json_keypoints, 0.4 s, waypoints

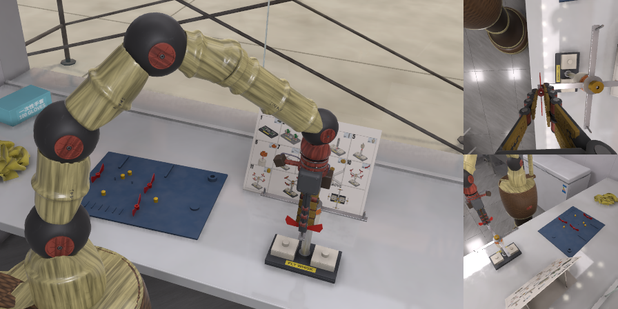R 404 -435 267, 1 0 -100, 100 4 1, 13. Base. Camera -560 -587 1094, 78 29 -55, 37 -93 4
{"arm": {"points": [403.2, -435.2, 386.7, 387.4, -436.1, 266.6, 420.8, -434.7, 266.8]}, "base": [0.0, 0.0, 0.000]}

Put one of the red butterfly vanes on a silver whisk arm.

{"arm": {"points": [405.9, -436.1, 377.2, 392.0, -436.0, 257.2, 420.0, -434.8, 257.2]}, "base": [0.0, -0.1, 0.000]}
